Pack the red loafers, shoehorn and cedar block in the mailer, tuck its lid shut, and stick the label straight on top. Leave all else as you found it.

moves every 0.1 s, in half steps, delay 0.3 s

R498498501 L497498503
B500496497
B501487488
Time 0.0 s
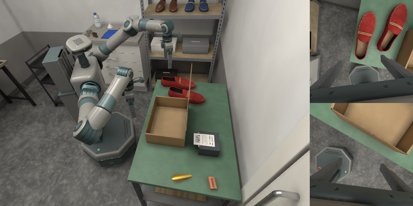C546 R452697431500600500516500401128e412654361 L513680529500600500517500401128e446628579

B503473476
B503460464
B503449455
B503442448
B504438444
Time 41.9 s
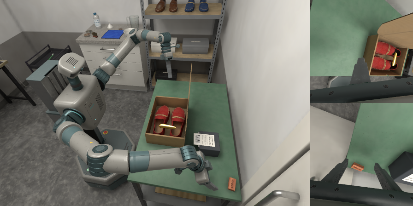C546 R555716327550586500500501600088e436653325 L515687493511588454520453414000e450648584

R542492494498518490500
R581484487496536478500e556522553
R610482480495546474500
R611482476498546476500
R587496486496544480500
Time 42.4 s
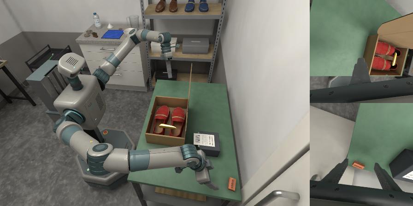C546 R558715326552585497504501600088e436652326 L515687493511588454520453414000e451648584

R554512506495540483500e547528567
R524516520495530485500e522512533
hold
R499502506499508494500
hold
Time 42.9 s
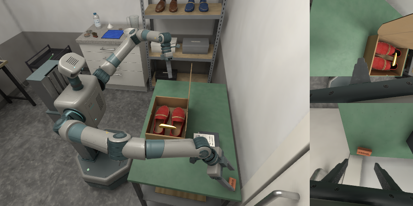C546 R577714325560577477535501594088e450659342 L516688493511588454520453414000e451648584

hold
hold
R509532494e518544509
R519562491500502500500e530572519
R522574488
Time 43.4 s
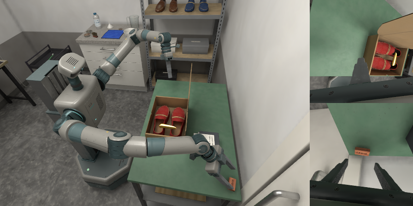C546 R578715326561574473540500591088e451659343 L515688493511588454520453414000e450648584

R519560491
R513542492
R509532494
R505524495
hold
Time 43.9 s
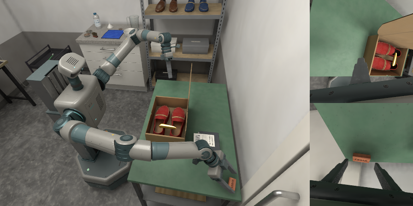C546 R582726324561575472541500591088e455669346 L516688493511588454520453414000e450648584

hold
R496498499500500500460
R494496499500500500460
R494498501500500500460
R496498501500500498460
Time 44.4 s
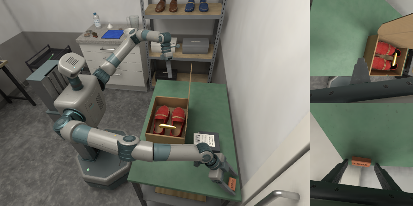C546 R583731324561574472541500591088e457674348 L515688493511588454520453414000e450648584

R496498499500500498490
R496498499500500500490
R496498499500500500490
hold
hold
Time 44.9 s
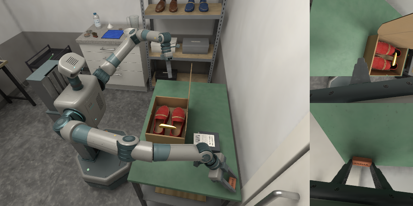C546 R583730324561574472541500591059e457673348 L515688494511588454520453414000e450648584

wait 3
R487474504
R474448505500496500500
R451420499500482502500
R429414491501464504500
R411426482501446506500
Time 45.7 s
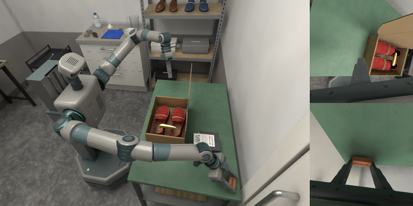C546 R583729324561574472541500591059e456673348 L515688493511588454520453414000e450648584

R401444479501436506500
R389460492501432506500
R380466510499434506500
R372470535497442507500
R374472557497450507500e410488431
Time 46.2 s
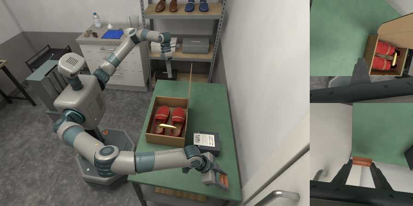C546 R567714321564576491512502599059e441660327 L515687493511588454520453414000e450648584

R377474575497460507500e421482447
R383476586497466507500e430480460
R389478593497470507500e439484468
R394476597497470507500e449482477
R399474602497468507500
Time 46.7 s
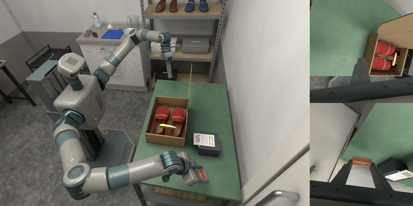C546 R544709329561578511477504597059e419658308 L515687493511588454520453414000e450648584

R403470605497466507500
R411468612497464507500
R418468617497460507500
R429468625497458507500e513478516
R443472632497454507500e529476525
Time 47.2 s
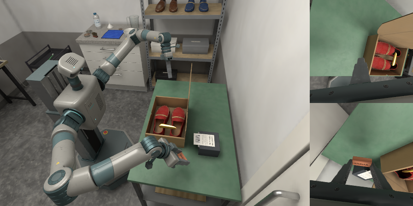C546 R522704349555581522456505590059e407654302 L515687493511588454520453414000e451648584

R460476637497454507500e550474540
R477482640497456507500e568480549
R493488641499458506500e580482559
R501494642499462504500
R509500641499464504500
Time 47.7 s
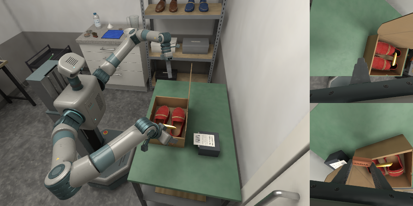C546 R508698378541584535429505570059e409649305 L515688493511588454520453414000e451648584

R511504638499464504500
R513508638499466504500
R511510636497466505500e589500596
R511514636496468503500e583500601
R506516635496468503500e580506603
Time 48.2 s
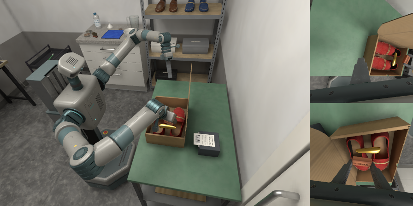C546 R509697408526586543412503548059e427646320 L515688493511588454520453414000e451648584

R503524630496470503500e575516602
R501530618498472502500e566520594
R500524579498482502500e547518569
R499512541e525512536
Re508508511
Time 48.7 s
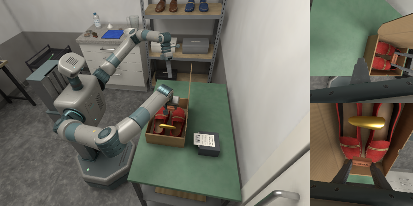C546 R512701436513588545403501526059e444646341 L515688494511588454520453414000e451648584

hold
hold
hold
hold
R498524498
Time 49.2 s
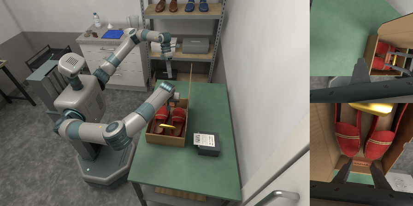C546 R512704444509589546402500520059e450648349 L515688493511588454520453414000e451648584

R498550498
R498564498
R497556496
R498544498
R497534496502500500514
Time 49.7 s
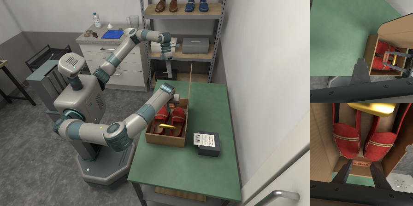C546 R512709444509589545402500520059e450650349 L515687494511588454520453414000e451648584

R498520498
R498510498
hold
hold
hold
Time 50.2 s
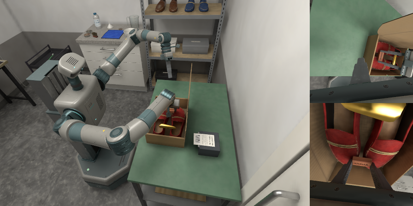C546 R512718444509588546402500520059e451655347 L515688494511588454520453414000e451648584

hold
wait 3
R497456492500500498500e492476501
R497414486499500496500 L498494490496500499500
R501374486502498487500 L506478452477500496500e506506499
R506364489505496481500 L514458408458502491500
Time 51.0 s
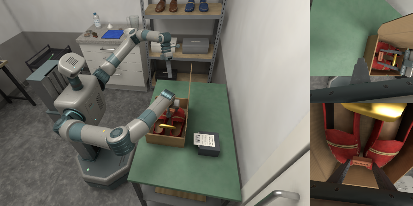C546 R512718444509588546402500520073e451655347 L515688494511588454520453414000e451648584

R512360490507494472500 L522444374447502489500
R516360489508494468460 L524438362447504487500
R518358489510492466460e467458484 L523434358449504489500e541518468
R518358489510492468460e469460487 L521432358451504489500e545514459
R517358491510492468463 L523432358451502489500e549516455
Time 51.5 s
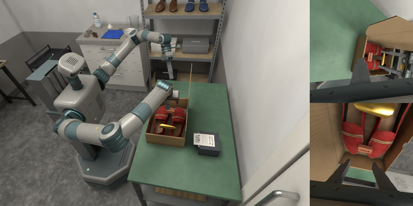C546 R513698442515587548402507519073e446645345 L517684485513580442518440422000e452650584

R515358491508492468500 L530434362451502489500e556526449
R514358489508492468500 L544440372453502490500e564536440
R516358489508492468500 L555448386458502491500e565542435
R524358487509492470500 L545464423470502493500
R532360488509494470500 L525480459483500497500
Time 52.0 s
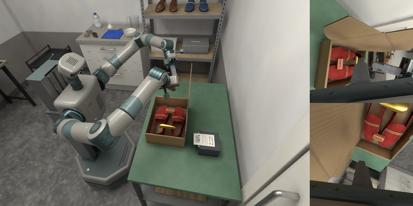C546 R517665440533577555406531514000e439636342 L523669452517551416510414450000e461653576

R543364488509494472500
R552372486509496470500
R573396479510496466500
R593430475511496461500
R599490472511496461500
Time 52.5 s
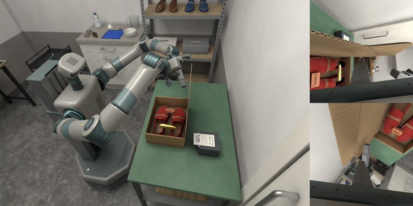C546 R523639438544566561413548511000e436630345 L531663437517533407506406467000e470658567

R591540475510496468500
R560550481508498478500
R529532491
hold
R496498501500500498500
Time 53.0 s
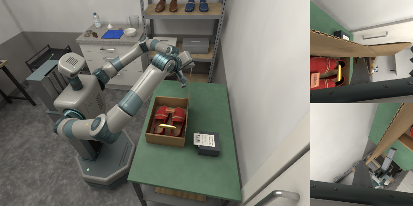C546 R542625433557547567428569512000e442636347 L531662437518533407507405468000e470658567

Re501498504
R500500498
hold
hold
R496498499
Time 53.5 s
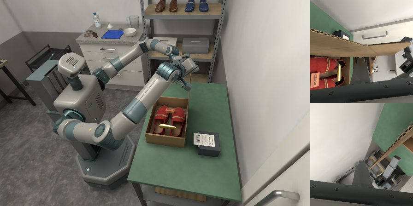C546 R545629432559543568432572513000e443640344 L531662438518532407506405468000e470658567

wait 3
L495498497
hold
hold
L498498498
hold
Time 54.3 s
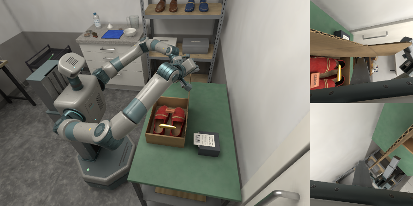C546 R546629432559543568432572513000e443640344 L531662437517533407506405468000e470658567

hold
R488508500 L515498495
R480516502 L529498491
R472518501499500492500 L529498491
R468514502497500484500
R460506503495500474500
R455504508494500469500
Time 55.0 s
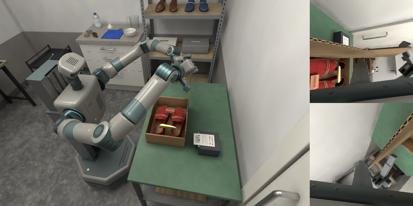C546 R544631432559543568432572513000e442640343 L534662436517533407506405468000e471659565

R449510509492500465500
R447518510491500463500
R445528510491500463500 L504500499
R445538510492500465500e460498457 L501502504
R449550509493498473500e469506463 L485516527
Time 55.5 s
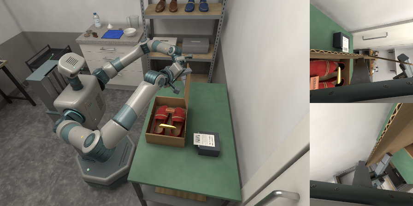C546 R536632434567532566449585511000e436641333 L535662436517533407506405468000e472659564

R457558508494498481500 L464532559
R467568506496498487500 L458542591500496502500
R476570504496500491500 L467542608503490508500e439522588
R486570502498500490500 L490544616505478517500e435504579
R498568498498500490500 L509538614509468527500
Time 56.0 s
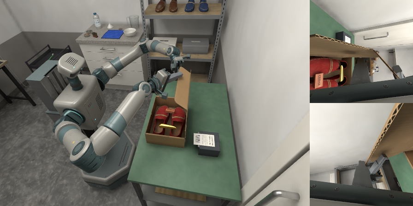C546 R526638436573520566468595507000e428641324 L533665440518533407506405468000e470661568

R509570496498500488500 L514508613512458532500
R515564493496500491500 L512470610512454534540
R487544494497500492500e506546487 L509436606512450534540
R448516493e486520480 L518426600512448532540
R421500488e468502469 L546436587512446532540
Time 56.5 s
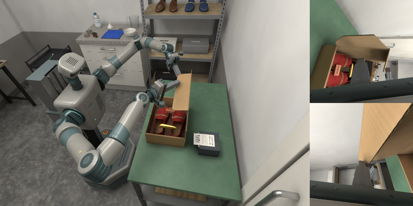C546 R524653436574514565478597505000e431655319 L531672466530541414527410467000e456661585

R414494473500502502500 L577458565512444532540
R427496436499506508500 L606486536512448530521e531420425
R445502398499512516500 L624508510511454528500e553428403
R462506369498518523500 L628522489511458526500
R474508358497522529500 L625530473511460526500
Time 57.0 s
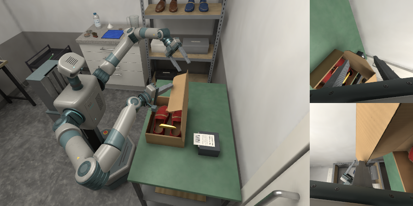C546 R512656434575512565480598504000e428660314 L540660485548556433559423477092e447646587

R482510357498524531500e398474454 L616534455509462525500
R486510356497526531500e406478462 L603534441508466523500
R486512354497526531500e415490467 L570524449505478515500
R482514355497526529540e423502469
R482516357497526529540e432506474
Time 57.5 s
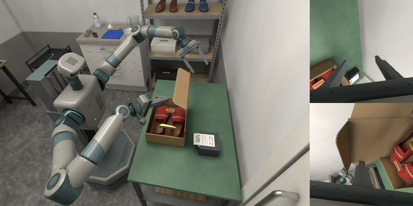C546 R506658407580527554464593507000e407655302 L566665482552571452578438493092e460634564

R485514362497526529540 L500502498
R503514361497526529540
R524516365497526529540
R553516377497524529523
R578516394499522527500e549478524
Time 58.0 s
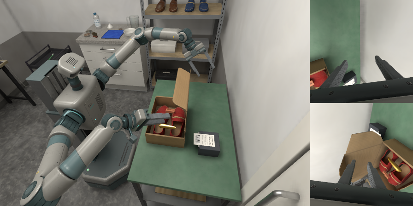C546 R503661376581545538447583514054e390655295 L573668477551574457582442498092e467633550

R601514417498520525500e576468537
R615512437498518525500e597464552
R625512459498516525500e618462568
R630512478498514525500e631464584
R633510502500512522500e640468599
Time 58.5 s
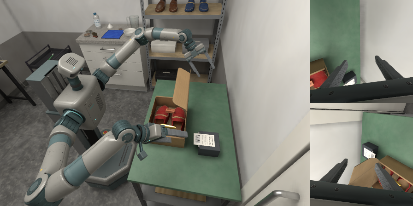C546 R517665352575561526434571523092e394654297 L573668477551574457582442498092e467633550

R625508518499510518500e635476606
R589506522
R548502516499504504500
R513498506
hold
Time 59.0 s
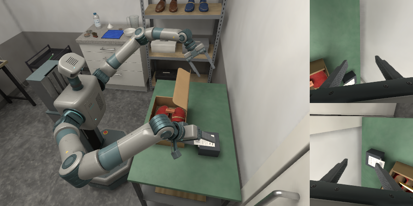C546 R544668349564574520424558529092e419646314 L573668477551574457582442498092e467633550

hold
hold
hold
hold
R500498502 L498498502
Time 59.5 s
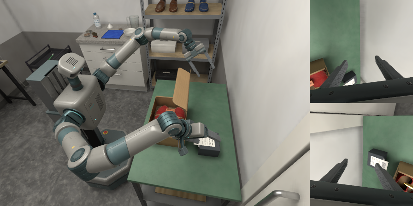C546 R547668350564574519424558530092e425645319 L573668477551574457582442498092e467633550

L499498504
hold
hold
L498498500
hold
hold
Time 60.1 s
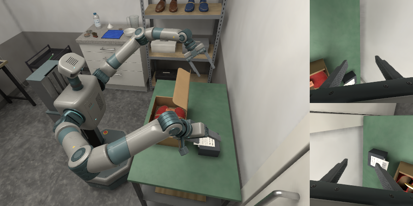C546 R548668350564574519424558530092e426645319 L573668477551574457582442498092e467633550

R481498520 L477498488
R464496535498502500500 L454496480502500498500
R436494538491504497500 L426494487507498495500
R416492529485506497500 L411492504512494490500
R406494531479506496500 L402494508516494489500e446462540
R409494545479504496500 L397496494518496489500e455472533
R420496561483504497500 L402496475515496491500e471480518
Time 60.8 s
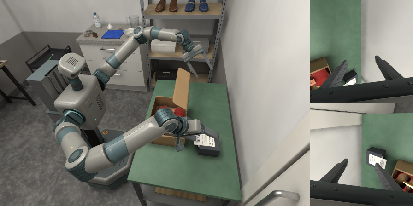C546 R543668355564574517424558530092e422644317 L568668475552574458581441497092e463630553

R432498573490504500500 L409496460509496496500
R449500576498504502500e497468519 L424496449500496500500
R463500576509502504500 L435498445491498506500
R475502563525502506500 L453502452478500514500
R487506551538498509500 L468506459470502524500
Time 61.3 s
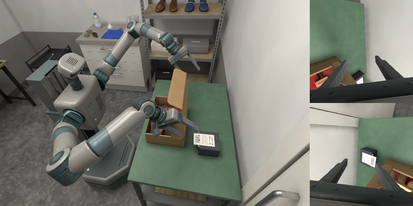C546 R526667364568574505428565523092e412638313 L548668473559574468576436493092e453624560

R499510539547492514500 L483510464463508533500
R508510535546484516500 L494508465464516535500
R509506525535486512500 L497506474474514525500
hold
hold
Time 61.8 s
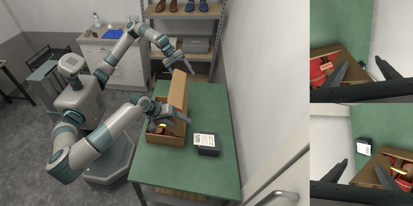C546 R521669376564575518424556533092e413639313 L539669464551575458583444501092e454626561

hold
L498498498498500500500
R500498500500500500500
hold
L498498500
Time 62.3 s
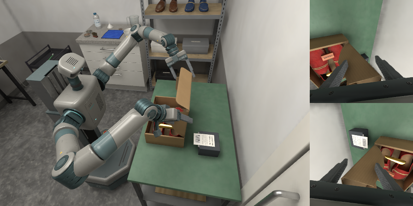C546 R522670379558574533419547536092e415644312 L539670460540574446588453501092e459632562

R497500509505490503500 L495498495498510502500
R500502520509472506500 L491502485494526509500
R493508530510454508484 L482506479494544511484
R480514536505444505500 L465512476495554507500
R458518540497440494482e520536496 L446518481501560494492e527544501
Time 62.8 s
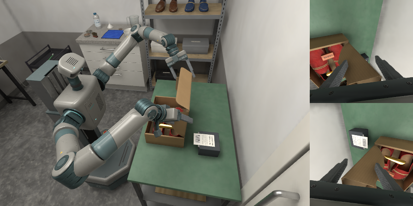C546 R522669380557574534419546535092e415644312 L539670460539574445589454500092e459632562

R436524542489440484500e501534484 L425524489505560481500e509536519
R424538540481442473500e483534473 L416538495506558468500e496534535
R421554537475446464500 L414552499509554458500
R428572531470450459500 L423570502509550452500
R440582525468454459500 L435580502511546449500
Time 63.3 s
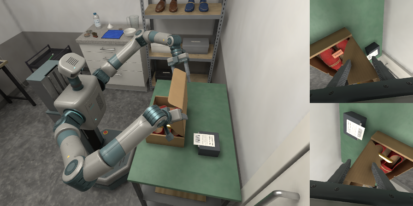C546 R517673386540574554411545503070e420652312 L531673456515575435583455468070e465642562

R452586517469458461500 L449586501513540451500
R468588512471462465500 L464588501514536455500
R474564501477472472500 L478574502512528465500e499526516
R475520488 L488546500e501514506
R471474473e467492486 L498522500504514489500e506508499
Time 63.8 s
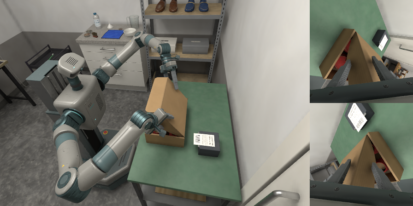C546 R504685392541574553430563466070e413660304 L517685457517574435551437442071e462650573

R463442462498498498500e461482485 L508514497504520489500
R450426462e457474485 L513516496506528487500
R438412471498502502500 L519522494505534485500
R426404485495504505460 L517522495506530487500
R416400499493504507460 L510520498
